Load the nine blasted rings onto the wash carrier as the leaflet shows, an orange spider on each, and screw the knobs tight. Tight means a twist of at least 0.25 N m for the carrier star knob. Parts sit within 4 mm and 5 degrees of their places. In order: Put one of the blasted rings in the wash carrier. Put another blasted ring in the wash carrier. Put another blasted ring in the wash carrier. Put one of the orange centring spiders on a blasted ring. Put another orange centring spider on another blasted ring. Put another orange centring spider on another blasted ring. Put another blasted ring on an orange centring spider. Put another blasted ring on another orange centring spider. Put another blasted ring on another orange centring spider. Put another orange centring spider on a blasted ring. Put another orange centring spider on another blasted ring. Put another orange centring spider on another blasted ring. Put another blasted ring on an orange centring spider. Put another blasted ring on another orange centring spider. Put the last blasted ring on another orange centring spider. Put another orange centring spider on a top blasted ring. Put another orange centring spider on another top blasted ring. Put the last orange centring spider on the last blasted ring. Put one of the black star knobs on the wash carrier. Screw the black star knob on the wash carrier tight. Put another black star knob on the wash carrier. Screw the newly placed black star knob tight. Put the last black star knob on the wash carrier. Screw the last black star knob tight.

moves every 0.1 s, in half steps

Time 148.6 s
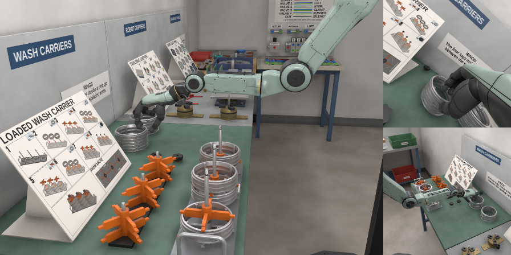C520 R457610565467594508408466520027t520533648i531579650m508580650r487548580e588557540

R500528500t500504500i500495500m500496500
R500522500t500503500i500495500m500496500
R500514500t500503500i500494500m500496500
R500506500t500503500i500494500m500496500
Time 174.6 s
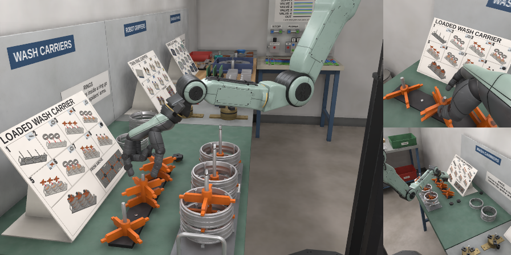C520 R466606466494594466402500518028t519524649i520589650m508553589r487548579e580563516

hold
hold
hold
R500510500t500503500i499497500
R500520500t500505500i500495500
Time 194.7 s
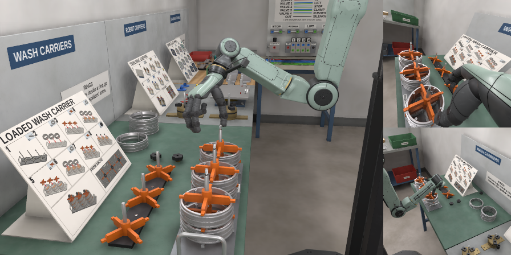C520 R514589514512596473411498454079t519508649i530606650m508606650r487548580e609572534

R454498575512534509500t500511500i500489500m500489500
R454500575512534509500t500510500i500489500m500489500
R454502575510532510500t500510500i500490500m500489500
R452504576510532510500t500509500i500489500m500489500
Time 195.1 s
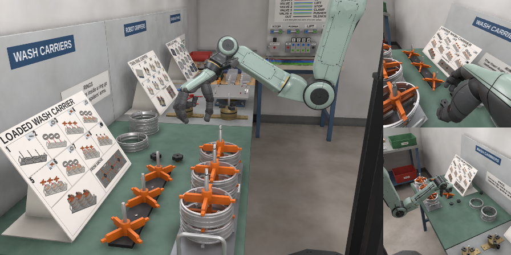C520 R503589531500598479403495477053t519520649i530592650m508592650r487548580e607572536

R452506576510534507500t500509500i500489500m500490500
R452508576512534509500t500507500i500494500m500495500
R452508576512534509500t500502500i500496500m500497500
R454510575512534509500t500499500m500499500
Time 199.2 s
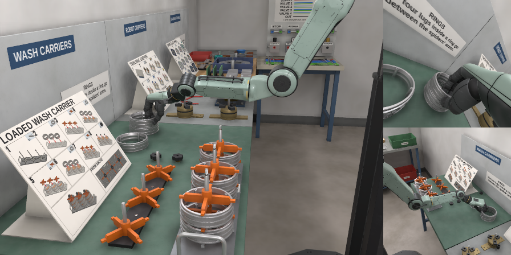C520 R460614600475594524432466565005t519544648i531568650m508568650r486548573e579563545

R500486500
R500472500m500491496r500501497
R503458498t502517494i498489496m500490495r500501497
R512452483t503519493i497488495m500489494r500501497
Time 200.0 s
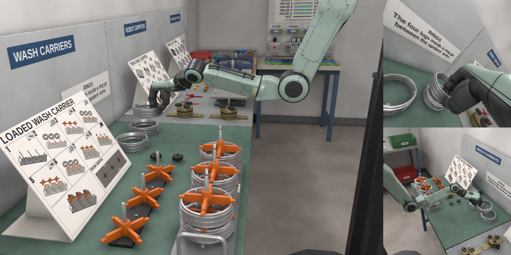C520 R468599588474594523430466563003t519545648i530568650m508567650r486552567e590567540

R557460422500496500500
R557464422500494500500
R557468419
R557468419500496497500
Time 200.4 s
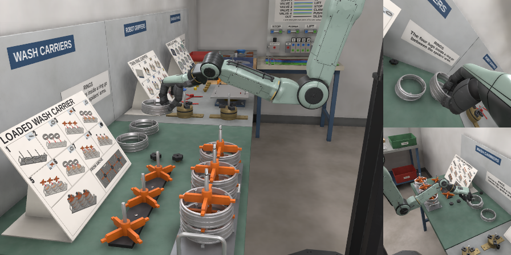C520 R480591571473594522428465561003t519545648i530568650m508567650r486552567e603571534

R557468419500494497500
R559470418500494500500
R559472418500496500500
R559474418500496500500
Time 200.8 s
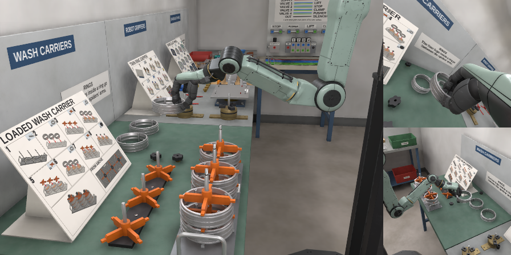C520 R493584553473594522426465558003t519545648i530568650m508567650r486552567e614573531

R559474418499494498500
R559476418499494498500
R559476418500496500500
R559478418500496500500
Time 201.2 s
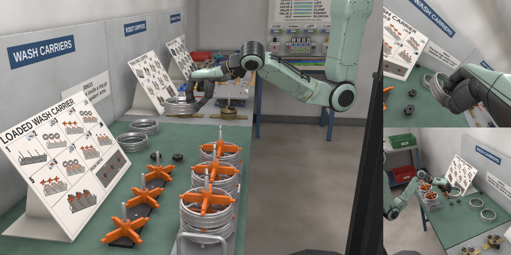C520 R506579535472594521424465555003t519545648i530568650m508567650r486552567e622573532

R559478418499494498500
R559480418499494498500
R560482417499494498500
R559484415
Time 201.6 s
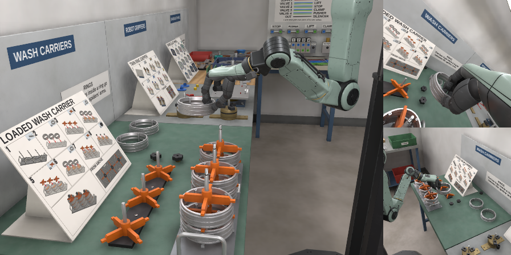C520 R519575516471594519422465552003t519545648i530568650m508567650r486552567e625573534

R557486417499496498500
R555492421500494500500
R550496430
R541502444499496498500
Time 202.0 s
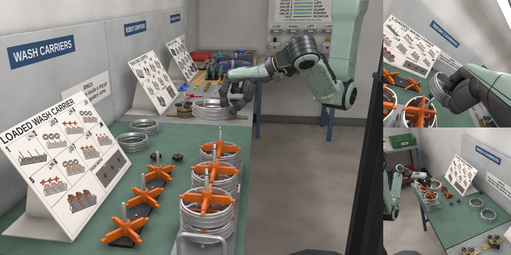C520 R531573499470594518421465549003t519545648i530568650m508567650r486552567e623573534

R530508457
R518512474
R508512487
R504508495
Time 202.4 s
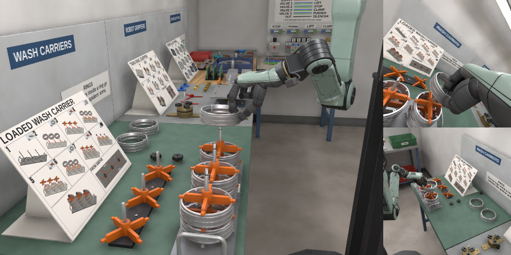C520 R536575493470594517420466549003t519545648i530568650m508567650r486552567e623573534

hold
Rt503520493m499487493
hold
hold
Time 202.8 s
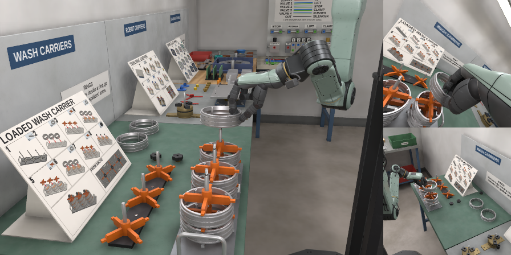C520 R536575493471594517420466549003t520545648i530567650m509567650r486552567e623573534

R500510500504498499500
R500524500506496498500
R500544500506494498500
R500558503504494499500
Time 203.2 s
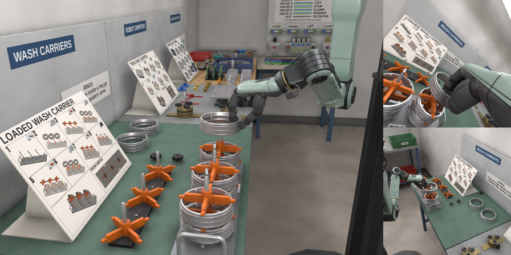C520 R536583493472594520417466545003t520545648i530567650m509567650r486552567e624573536

R501558502
R501550502
R500538500500500500500
R500528500
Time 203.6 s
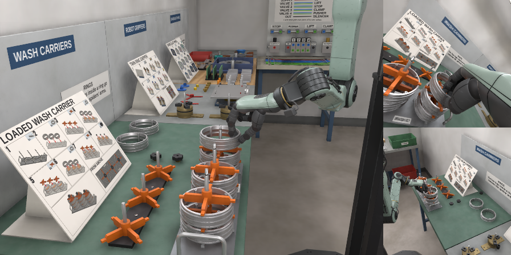C520 R536593493472594520417466544003t520545648i530567650m509567650r486552567e627572539

R502520499
R502514499
R500508500
R500504500
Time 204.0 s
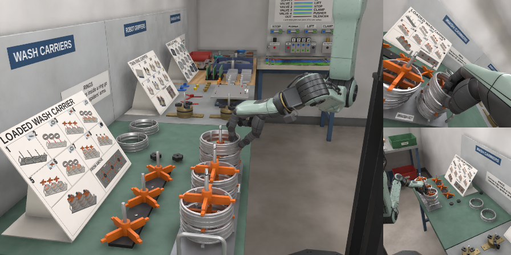C520 R536596493472594520417466544003t520545648i530567650m509567650r486552567e627572540

Rm497486492
hold
hold
Rt502510497i499494498m500493497
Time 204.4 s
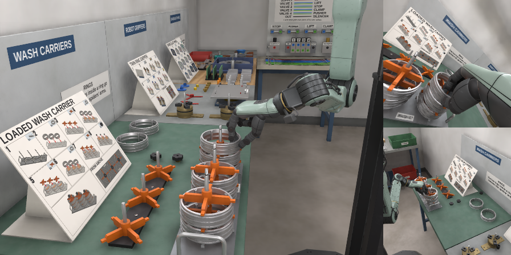C520 R536596493472594520417466544003t519545648i530567650m507566650r486552567e627572540

Rt501500500i501500500m502500500
Rt500499500i500501500m502501500
Rm501501500
Rt500499500i499500500
Ri500500499m500501500
Rt500495500i500505499m500505499r500500501
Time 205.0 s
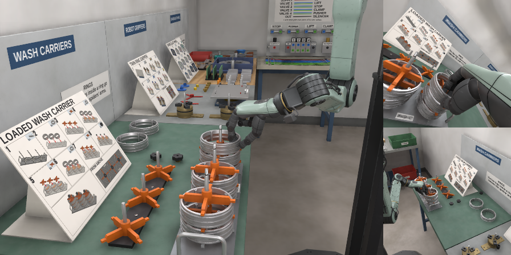C520 R536596493472594520417466544008t520542648i530570650m509569651r486552567e627572540

Rt500490500i500509499m499511499r500498505
Rt500489500i500509500m499508499r500496508
R498500501t500495500i500504500r500497508
Rt500500501r500499506
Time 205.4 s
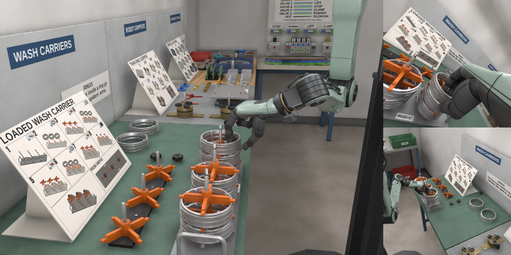C520 R536596493472594520417466544027t520532648i530579649m508578649r486549575e628572540

Rr500500505
Rt500502500
Ri500499501
R500494500t500497500i500503501m500504501
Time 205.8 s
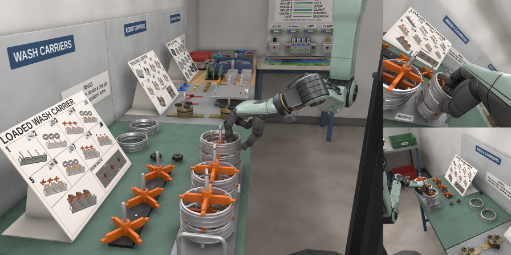C520 R536596493472594520417466544024t520534649i530578650m508578649r486548579e628572540

R500480500
R498460504m500503500
R493440508500498500500
R478438521500492500500
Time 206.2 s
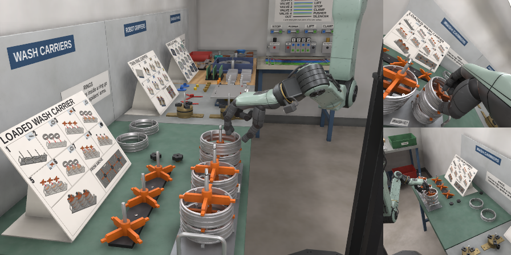C520 R535588494472594520417466543031t520531649i530581650m508582650r486549579e627572539

R460448543500486500500
R448464557500484500500
R445480559498482501500
R445492557500482503500
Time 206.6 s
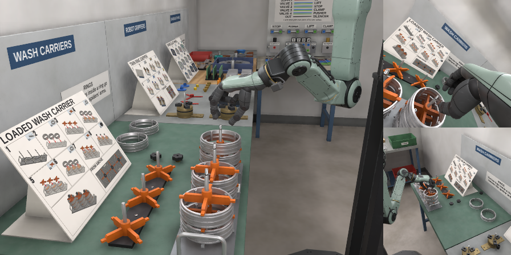C520 R524580504471594515412467533031t520531649i530581650m508582650r486549579e630572539

R448498554500482503500
R450502553500482503500
R448506554500484503500
R448510554500484503500
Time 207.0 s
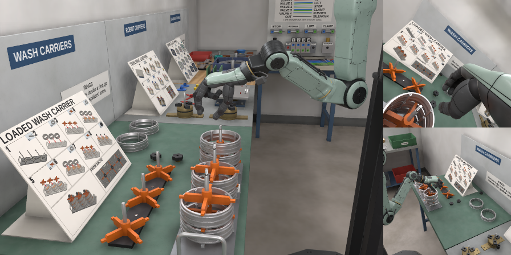C520 R513580516469594511408467521031t520531649i530581650m508582650r486549579e632572536

R448512554500482503500
R447514555500482503500
R445516559498482501500
R441520562498482501500
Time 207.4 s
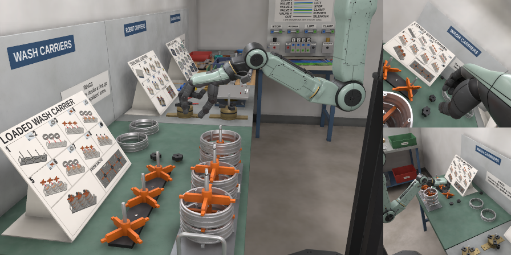C520 R501583528467594505406467508031t520531649i530581650m508582650r486549579e628573532

R435524567500480503500
R431528572500478503500
R428532574500478500500
R427534575500478500500
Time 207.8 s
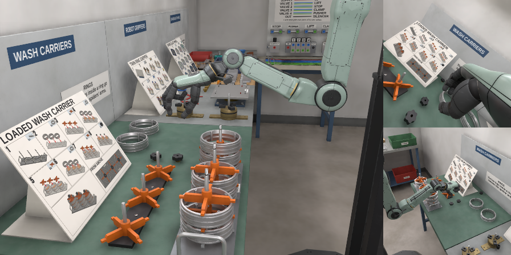C520 R486589543467594499406467492031t520531649i530581650m508582650r486549579e613572534

R428536574498478501500
R431538575498478501500
R435542569498478501500
R440542563498480501500
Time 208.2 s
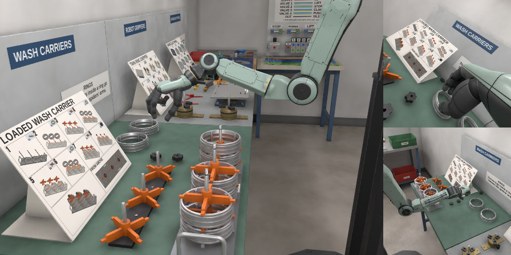C520 R471597559467594492409466476031t520531649i530581650m508582650r486549579e594568543

R447542555500482500500
R453542548500486500500
R460544543500488500500
R465546537500488500500
